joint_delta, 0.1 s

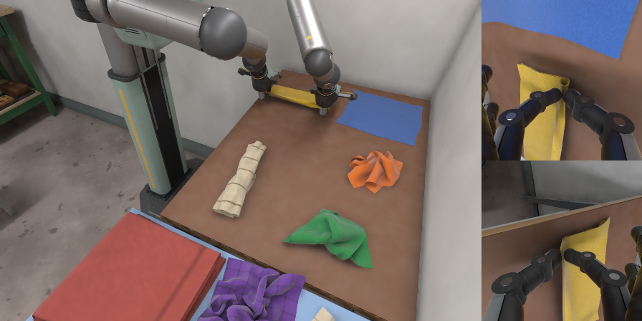R joints 86 6 -117 108 -29 -16 92, 358 181 830, 0 57 -82, 0 82 57, 0, tips 0 -9 145, 23 80 144, 0 9 147, -23 80 144. L joints 93 -10 -141 58 -80 15 -116, 595 180 832, 0 58 -81, 1 -81 -58, 0, tips 0 11 145, 23 -80 144, 0 -7 147, -23 -80 144. Torso joints 733. Base. Camera 725 -750 1429, -34 63 -70, 89 45 -2

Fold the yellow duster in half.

R500500500500500500500519t500487500i500518489m500510499r500519488 L500500500500500500500519t500511500i500482488m500488499r500481488 B500500500
